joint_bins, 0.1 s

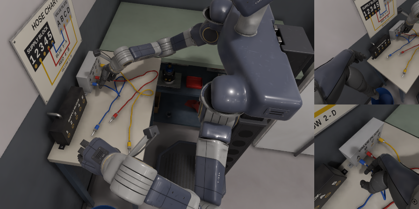R joints 22 49 -67 92 16 -97 131, 565 -84 98, 38 44 -81, 33 -89 -33, 9, tips 15 30 124, 15 64 125, 6 43 74, -10 40 66, -22 39 59. L joints 84 67 -37 101 99 -104 -8, 377 369 324, 3 -27 -96, -91 40 -14, 96, tips 15 12 123, 21 -106 124, 4 -106 125, -13 -107 122, -28 -104 102. Torso joints 632. Base. Camera 236 620 909, 4 -61 -79, -99 -13 5

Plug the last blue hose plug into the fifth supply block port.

128 128 124 130 128 133 120 23 128 128 128 128 128 128 128 128 128 128 128 128 128 128 128 128 128 128 128 128 128 128 255 128 128 128 128 128 128 128 128 128 128 128 128 128 128 128 128 128 128 128
